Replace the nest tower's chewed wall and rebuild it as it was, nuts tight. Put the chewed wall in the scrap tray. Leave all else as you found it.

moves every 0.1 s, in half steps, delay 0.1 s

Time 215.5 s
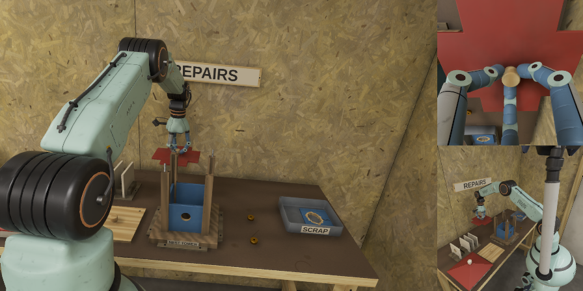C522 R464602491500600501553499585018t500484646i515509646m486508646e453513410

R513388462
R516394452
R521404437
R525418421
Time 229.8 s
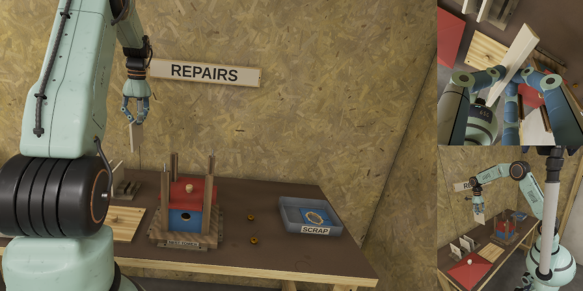C522 R435571463498600498600502497004t500486646i506506644m494506644e443481380

R594462422496500500500
R592472421496500500500
R590480425496500500500
R586488429496500500500
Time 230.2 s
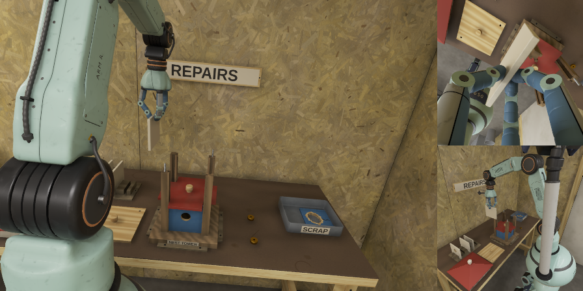C522 R455563446496600496600504496004t500486646i506506644m494506644e448473365

R565506448
R538522470
R515532488
R504532497
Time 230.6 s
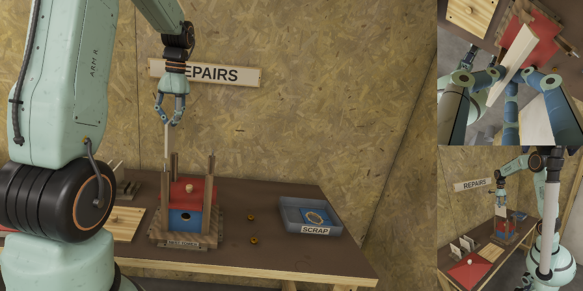C522 R467565436496600494600504496004t500486646i506506644m494506644e449472361

R502520501
R500508500
R500502500
hold
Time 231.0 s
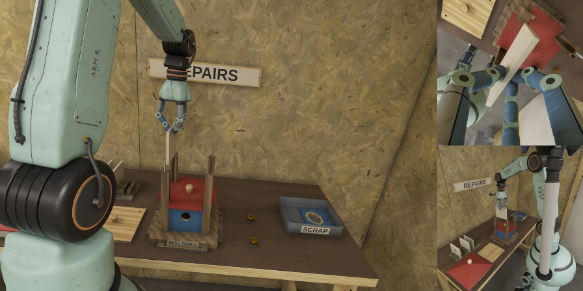C522 R467569436496600494600503496004t500486646i506506644m494506644e449472363

hold
R496502498
R494504495500498500500
R496510495
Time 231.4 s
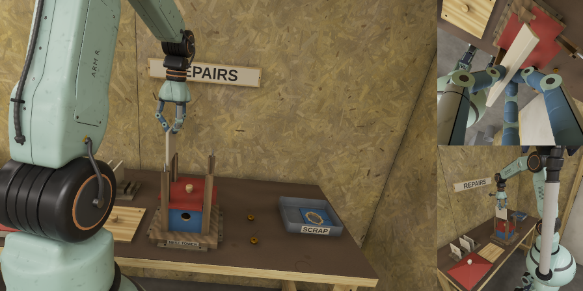C522 R467569436496600494600503497004t500486646i506506644m494506644e449472362

R500516500
R501514503
R502508505
R500506504
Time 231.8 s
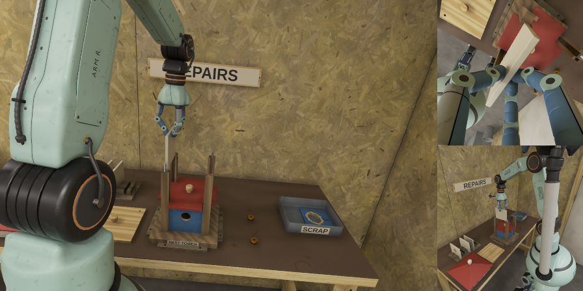C522 R467572436496600494600503497004t500486646i506506644m494506644e450473364

R500506500
R499508497
R501510498
hold
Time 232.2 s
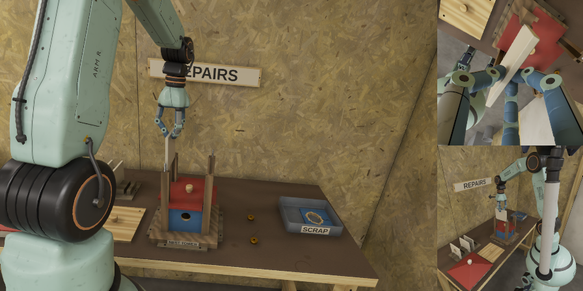C522 R467574436496600494600503497004t500486646i506506644m494506644e450473364

hold
hold
R500514496504500502500
R500530491508500502500
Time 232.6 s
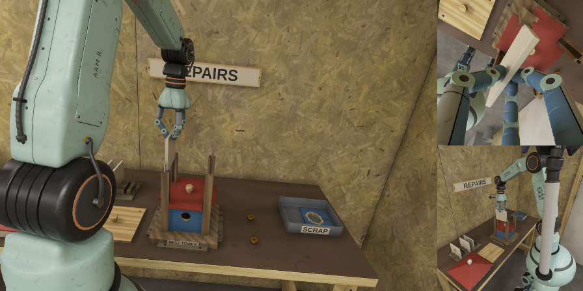C522 R467575436496600495600504497004t500486646i506506644m494506644e450473364

R500536491508500502500
R501540494
R501550498502500501500
R500560500
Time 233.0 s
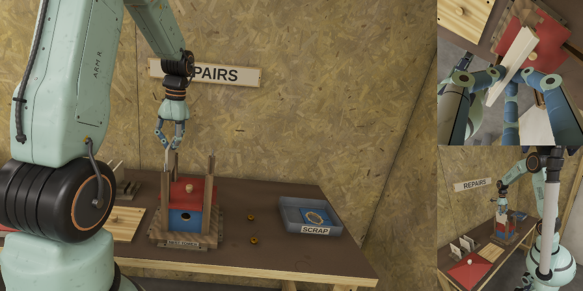C522 R467585435495600499600505498004t500486646i506506644m494506644e451474366

R500562500
R500556500
R500542500
R500524500
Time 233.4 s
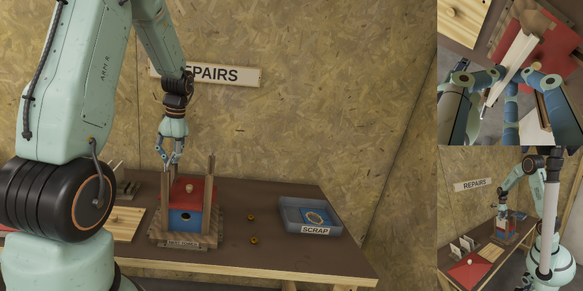C522 R467597435495600499600505497004t500486646i505506644m494506644e452477372

R500510500
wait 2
Rt500508496i493494495m507495496
Rt500500499i499500500m501500500
Rt500498500i502501500m498501500
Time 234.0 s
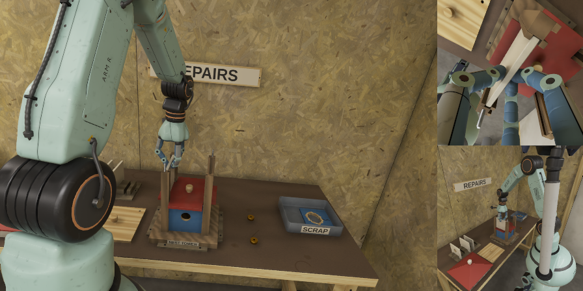C522 R467598435495600499600505497005t500485647i506506644m494506644e453477373

Rt500496500i503502500m496502500
Rt500490500i511505501m490505501
Rt500490500i513506502m489505502
Rt500495500m490504502
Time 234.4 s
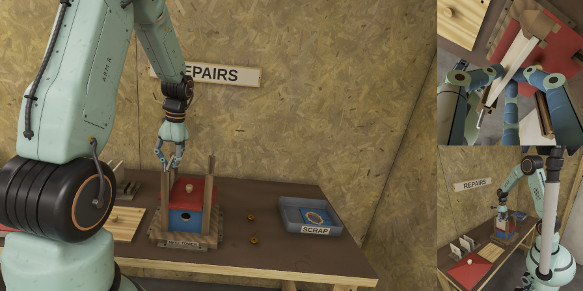C522 R467598435495600499600505497020t500478647i512509645m487509645e453477373

Ri506502501
Ri503501500m496501501
Ri502500500
R500490500
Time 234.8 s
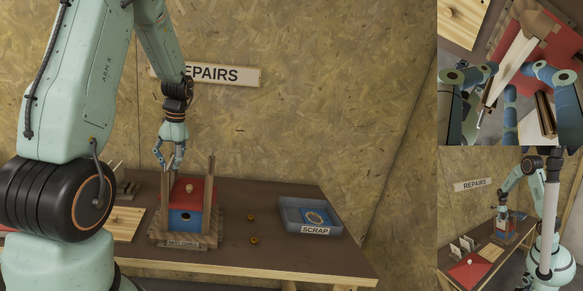C522 R467598435495600499600505497033t500475647i521513647m480512646e453477373

R500472500
R491458504
R479452514
R457460532
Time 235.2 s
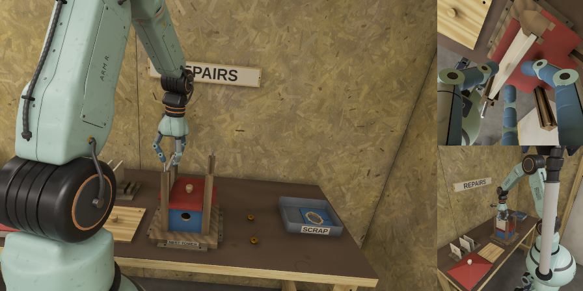C522 R466591436495600499600505498033t500475647i521512647m479512647e451475369

R431472552501500498500
R413484563
R407494567
R406502569500500500500
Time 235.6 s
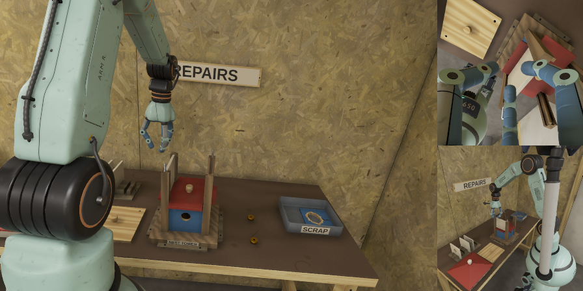C522 R450586447496600499600504498033t500475647i521512647m479512647e446478375

R407510567501500498500
R410518566
R410526566
R412536565501500498500
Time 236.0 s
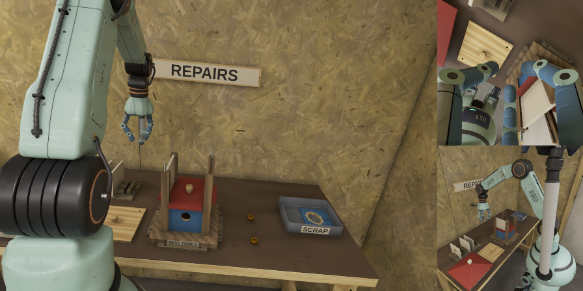C522 R427589463498600499600502498034t500475647i521512647m479512647e439486387

R416548563
R424564555
R438580547503500499500
R455590535
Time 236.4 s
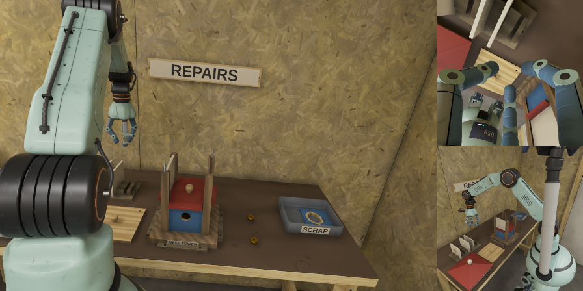C522 R410603475500600499600500498034t500475647i521512647m479512647e430501401

R469598525
R484586514
R493564505503500499500
R500536500
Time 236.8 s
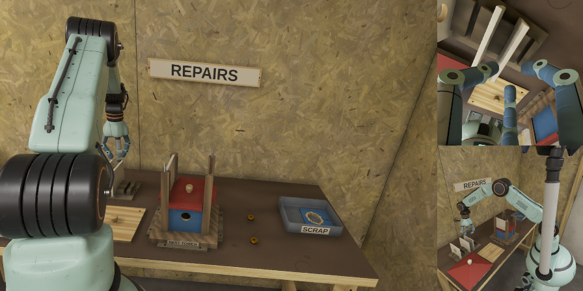C522 R406620479500600499600500497034t500475647i521512647m479512647e426512408

R501516498
hold
hold
hold
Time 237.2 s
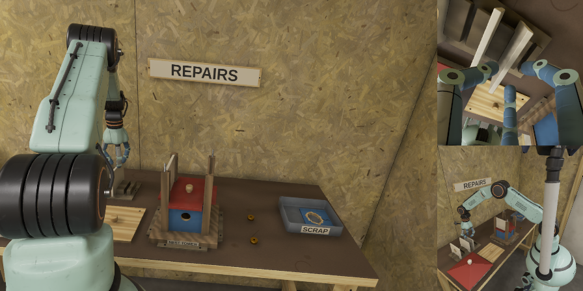C522 R406623479500600500600500498034t500475647i521512647m479512647e426513408

R500512500500502500500
R502526501
R502532501
R500528500
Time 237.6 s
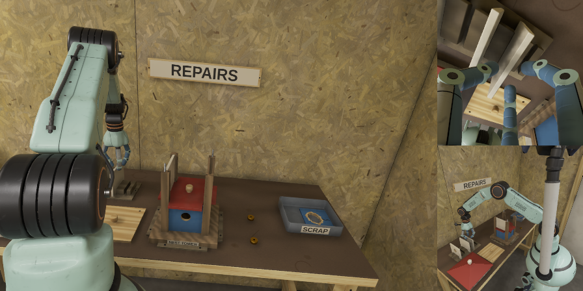C522 R406627479500600500600500497034t500475647i521512647m479512647e425515410

R500516500
hold
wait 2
Rt500505500i496498500m505497500
hold
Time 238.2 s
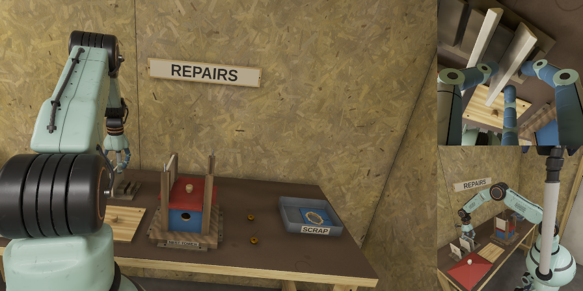C522 R406629479500600500600500497032t500476647i521512647m480512647e425517410

Rt500505500i496497500m505497500
Rt500505500i496497500m505497500
Rt500505500i496497500m505497500
Rt500505500i495498500m505497500
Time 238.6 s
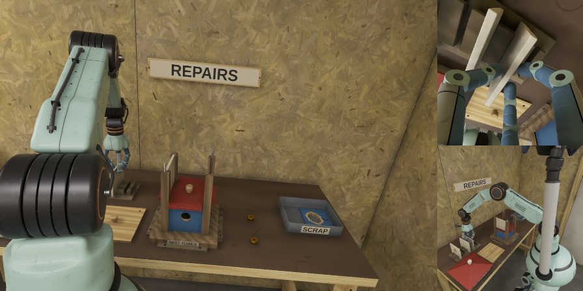C522 R406629479500600500600500497020t500482647i516509647m485509647e425517410

Rt500505500i495498500m505497500
Rt500501500i495498500m505497500
Ri495497499m506496499
Ri500499499m506495498
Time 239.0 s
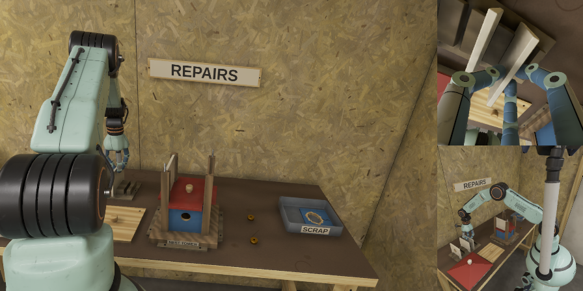C522 R406629479500600500600500497012t500484647i511507647m490507648e425517410

R500502500t500503498i499499499m503497498
Rt500509496i492495496m509494494
Rt500515493i485491491m515490489
Rt500518491i481488488m519487486
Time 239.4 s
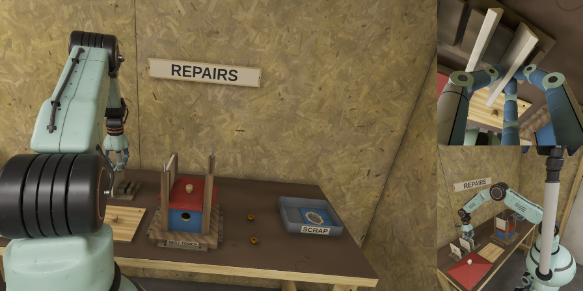C522 R406630479500600500600500497006t500485647i508506645m494506646e425517410

R500488500t500518491i484489489
R500468500i485489489m517487487
R500444500i484489488m516487487
R500424500t500517491
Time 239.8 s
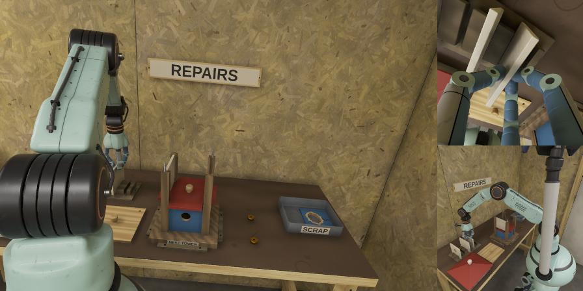C522 R406625479500600500600500497004t500486647i506505645m495505646e426513408

R501414498
R501414498
R506406496
R518398491497500501500
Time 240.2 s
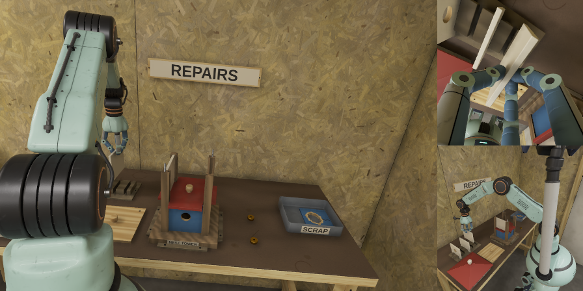C522 R406606479500600501600500497004t500486647i506505645m495505646e427503402

R538394483
R558402474497500501500
R575414464
R586430459497500501500m515487488
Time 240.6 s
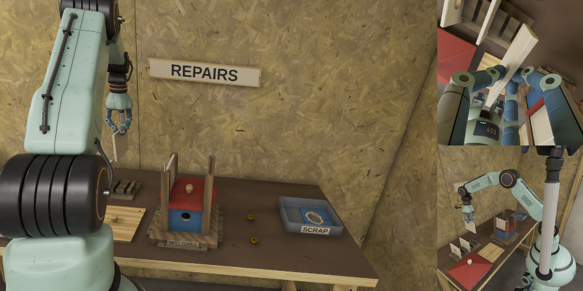C522 R418582473499600499600501497004t500486647i506505645m495505646e434491393

R594442456497500501500
R600450455496500500500m517488487
R603458452496500500500
R605466453
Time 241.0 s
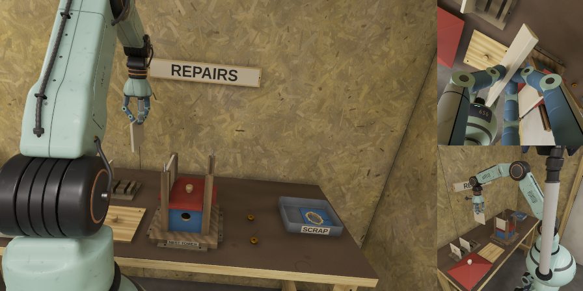C522 R440571463498600498600502497004t500486647i506505645m495505646e443482382

R606470451497500501500
R607474449496500500500
R606478451
R608482452497500501500
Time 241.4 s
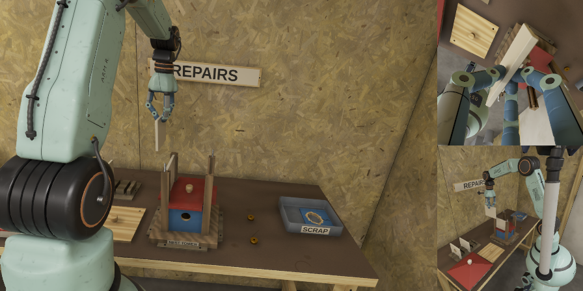C522 R464565452497600496600503497004t500486647i506505645m495505646e450477373

R606486451
R609488450496500498500
R606492451496500498500
R601496453
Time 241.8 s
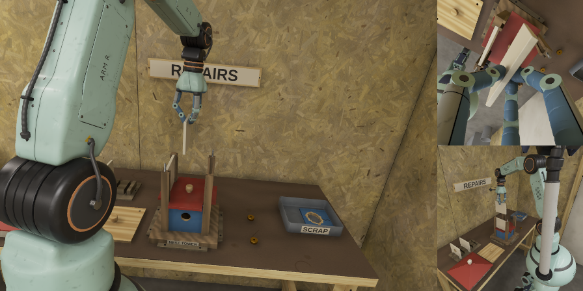C522 R488562441496600494600504497004t500486647i506505645m495505646e456475368

R580504462498500499500
R550516476
R526526489498500499500
R510532498
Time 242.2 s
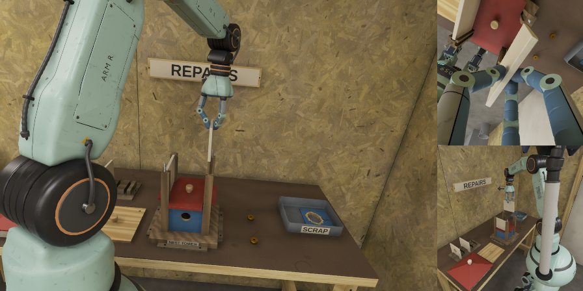C522 R500564436496600494600504497004t500486647i506505645m495505646e460476368

R502526501
hold
hold
R500500500
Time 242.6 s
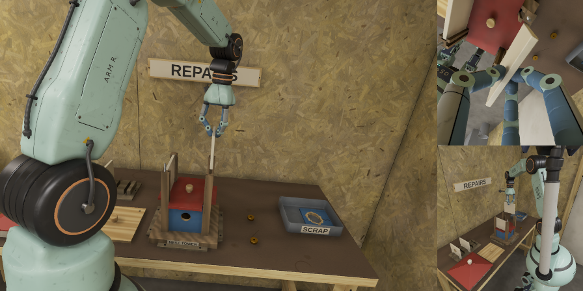C522 R500568435496600493600503497004t500486647i506505645m495505646e461477369

hold
R497502501
R496502500500502500500
R496506500
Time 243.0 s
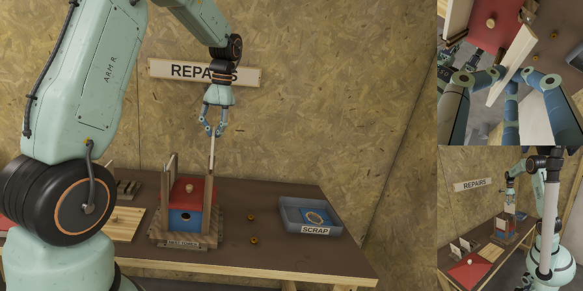C522 R500569435496600493600503496004t500486647i506505645m495505646e461477369

R498510499
R500512500
R500512500
R499508502
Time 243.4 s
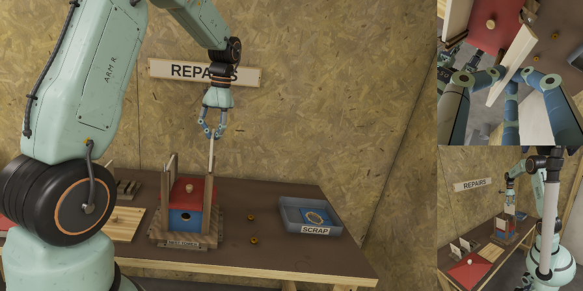C522 R500571435496600494600503496004t500486647i506505645m495505646e461477370

R500504504
R500504504
R501508503
R500510500
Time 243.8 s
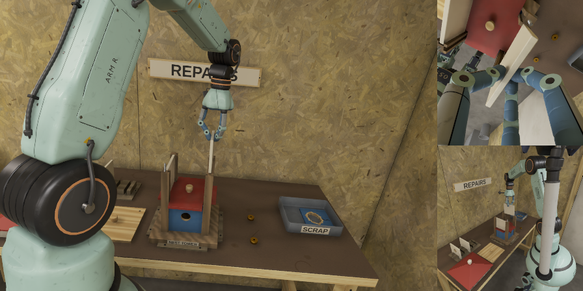C522 R500573436496600493600503496004t500486647i506505645m495505646e461477371

R500510500
R500506500
hold
hold
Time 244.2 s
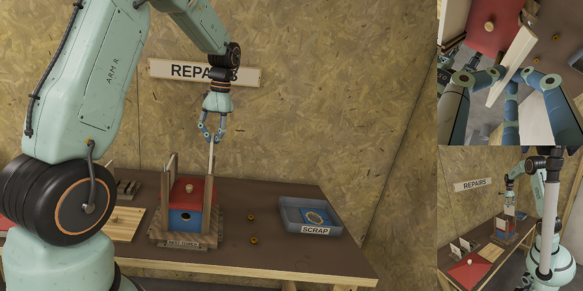C522 R500574436496600493600503496004t500486647i506505645m495505646e461478371

R501514494506500501500
R501530489510500503500
R501536489508500502500
R501540494506500501500
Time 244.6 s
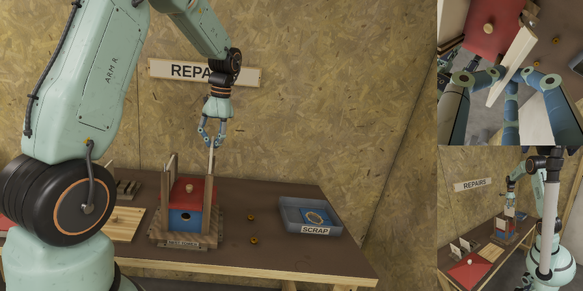C522 R500579434495600498600505496004t500486647i506505645m495505646e462477370

R501550498
R500558500
R500560500
R500556500
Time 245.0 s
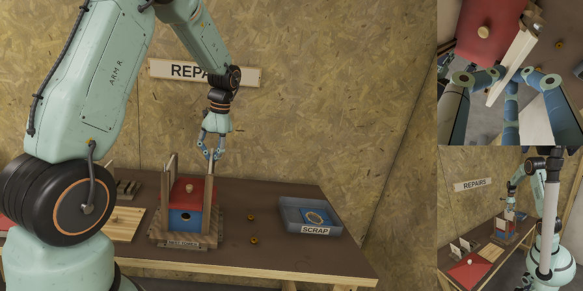C522 R500592434495600500600505496004t500486647i506505645m495505646e464480374

R498542499
R498526499
R500512500
hold
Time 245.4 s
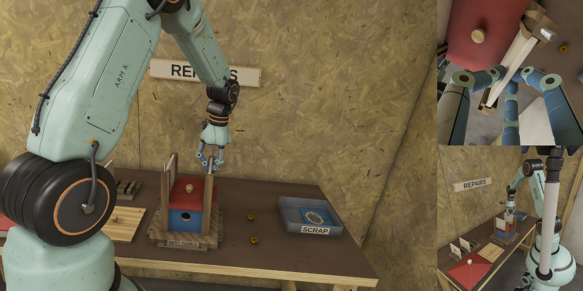C522 R500598434495600500600505496004t500486647i506505645m495505645e466482377

hold
Rt500509496i492494495m509493494
Rt500501500i499500500m501500500
Rt500498500i502501500m498501500
Rt500496500i503502500m497502500
Rt500490499i510505500m488506500
Rt500488499i513506501m484507500
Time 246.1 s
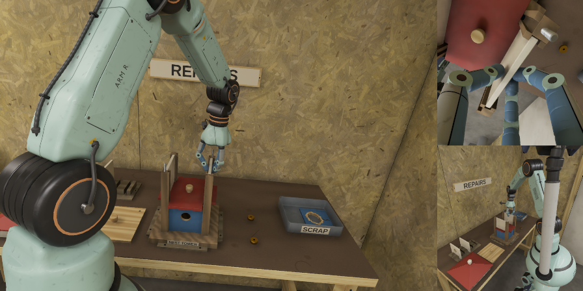C522 R500598434495600500600505496019t500478647i512509645m488509646e466482377

Rt500494499
Rt500499500m493502501
hold
hold
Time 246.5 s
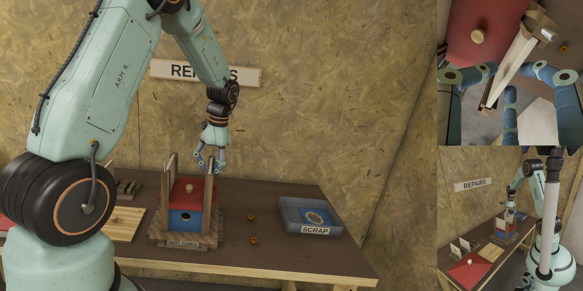C522 R500598434495600500600505496034t500474646i521513646m478513647e466482377

R500488500t500501500
R500466500
R495440502
R486418506
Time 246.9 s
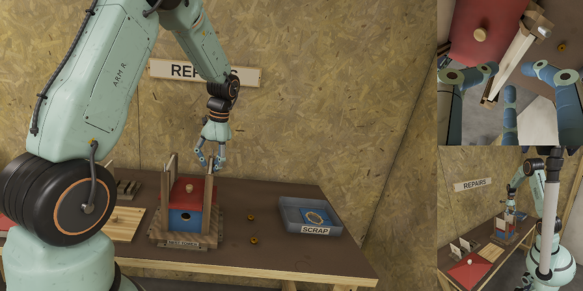C522 R499588435495600500600505496034t500475646i521513646m478513647e464480374

R466418514
R442438524
R418464537498500499500
R400490545499500497500
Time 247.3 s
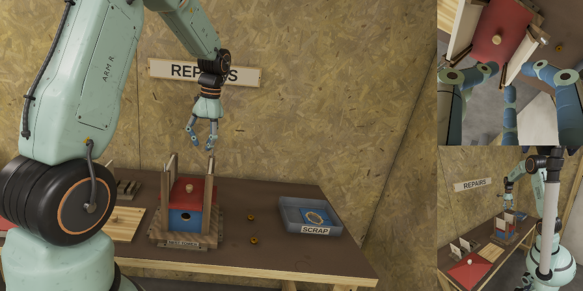C522 R487577440496600500600504496034t500475646i521513646m478513647e457476369

R392514548
R387528550
R392536548502500501500
R392544548
